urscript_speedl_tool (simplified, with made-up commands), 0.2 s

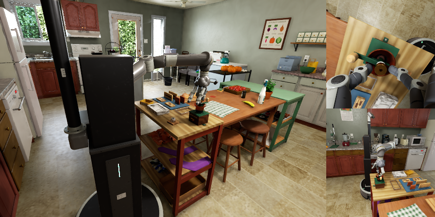R 285 380 1113, 0 100 0, -60 0 -80, 38, tips 0 -31 176, 30 123 159, 0 30 178, -30 125 157. Base. Camera 1362, 1 38 92, 100 -3 0

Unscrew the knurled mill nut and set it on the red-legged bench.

speedl(in_tool([0.000, 0.000, 0.000, 0.00, 0.00, 2.11]), a=5)
rq_move(192)
set_thumb([0.000, 0.000, 0.000])
set_index([0.000, 0.000, 0.000])
set_middle([0.000, 0.000, 0.000])
set_ring([0.000, 0.000, 0.000])
set_base([0.000, 0.000, 0.00])
